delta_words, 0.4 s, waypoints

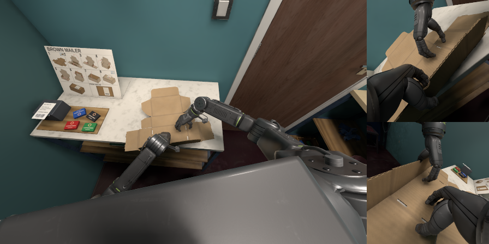R 8 651 333, 1 99 -14, -98 -1 -20, 51, tips 12 7 104, 18 68 105, 4 75 105, -11 68 102, -23 70 92. L -86 646 239, -1 99 -12, -5 -12 -99, 35, tips 13 -17 104, 18 -63 105, 3 -67 105, -10 -64 102, -23 -65 92. Base. Camera 668, 0 86 51, 100 0 0

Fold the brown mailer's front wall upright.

R right 27 up 61 away 27 tipaway 3 cw 14 tipright 2 close 31t502519498i500491500m499492500r500499500l500500499 L down 14 near 2 tipaway 0 open 11t500508501i500496500m500499500r500496500l500496499 B500500500
